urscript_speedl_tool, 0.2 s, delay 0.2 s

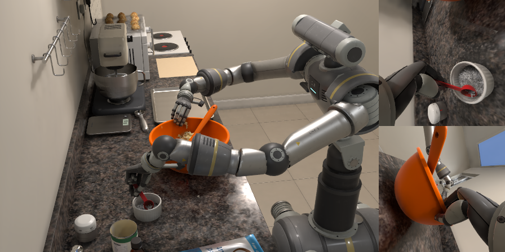R -55 751 1454, -36 71 -61, 21 -57 -79, 0, tips 13 30 105, 18 41 105, 3 43 106, -11 47 102, -23 39 91. L -184 779 1047, -31 88 -35, 57 -13 -81, 0, tips 10 -38 102, 19 -39 104, 5 -46 104, -9 -36 47, -18 -35 42. Camera 1769, -1 46 89, 100 3 0

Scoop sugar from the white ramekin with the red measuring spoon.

speedl(in_tool([0.000, 0.000, 0.000, 0.00, 0.00, 0.00]), a=5) # right
rq_move(255) # right
set_thumb([0.000, 0.000, 0.000]) # right
set_index([0.000, 0.000, 0.000]) # right
set_middle([0.000, 0.000, 0.000]) # right
set_ring([0.000, 0.000, 0.000]) # right
set_little([0.000, 0.000, 0.000]) # right
speedl(in_tool([-0.014, 0.002, -0.009, 0.00, -0.04, -0.01]), a=5) # left
rq_move(255) # left
set_thumb([0.000, 0.000, 0.000]) # left
set_index([0.000, 0.000, 0.000]) # left
set_middle([0.001, 0.006, 0.000]) # left
set_ring([0.000, 0.000, 0.000]) # left
set_little([0.000, 0.000, 0.000]) # left
